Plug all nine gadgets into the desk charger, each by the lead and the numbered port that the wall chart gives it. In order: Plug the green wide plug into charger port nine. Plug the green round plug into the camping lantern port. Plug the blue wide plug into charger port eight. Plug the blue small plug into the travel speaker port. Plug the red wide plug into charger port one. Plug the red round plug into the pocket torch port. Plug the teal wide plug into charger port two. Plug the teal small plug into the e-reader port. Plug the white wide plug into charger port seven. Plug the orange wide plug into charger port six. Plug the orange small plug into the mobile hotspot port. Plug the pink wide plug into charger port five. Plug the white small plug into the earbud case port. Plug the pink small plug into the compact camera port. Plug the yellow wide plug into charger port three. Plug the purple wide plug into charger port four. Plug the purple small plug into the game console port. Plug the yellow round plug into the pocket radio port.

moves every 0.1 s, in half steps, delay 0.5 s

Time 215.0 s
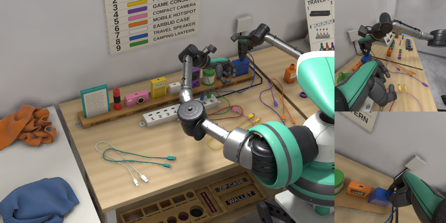C541 R584796676495600503481496598000t512540624i516555626m506545563r490543556l478541551e657761597 L568782616557571458441500419010t517471607i517435608m506457574r490460566l479461559e523757535

R503502500t503489501i499510500m500498509r500498505l501499505
R501494499t503489500i499511500m500499507
R501484499t501492500m500501506r500500502l500500502
R500472500t500497500i499502500r500500502
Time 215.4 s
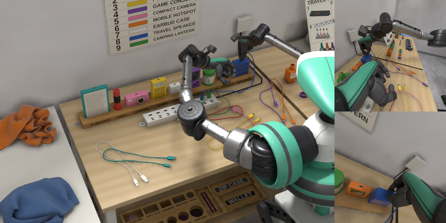C541 R584796676495600503481496598000t512540624i516555626m506545563r490543556l478541551e657761597 L568782616557571458441500419010t517471607i517435608m506457574r490460566l479461559e523757535

R500468500t500500501m500500501r500500502
R500464500t500501500r500500502l500500501
R500468500i500499500r500500502
R501480499l501499501
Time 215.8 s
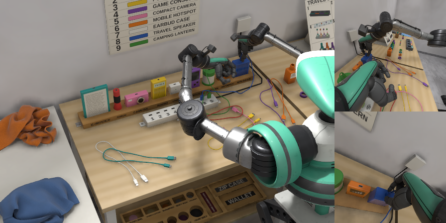C541 R585796676496600502481497598008t515530624i516564625m506543572r490541562l479540557e657760597 L568782617557571458441500419010t517471607i517435608m506457574r490460566l479461559e523757535

hold
hold
hold
R500500500
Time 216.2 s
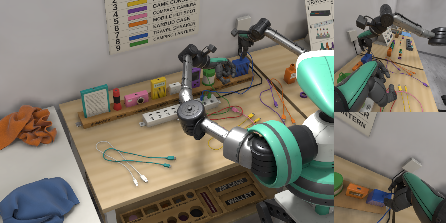C541 R585790676496600502481497598012t515528625i515566625m506544575r490540564l478540559e656758597 L568782617557571458441500419010t517471607i517435608m506457574r490460566l479461559e523757535

R500498497
R503492489
R512484478e531500507
R526472457500498500500
R540466438499496499500
R559468423499492499500
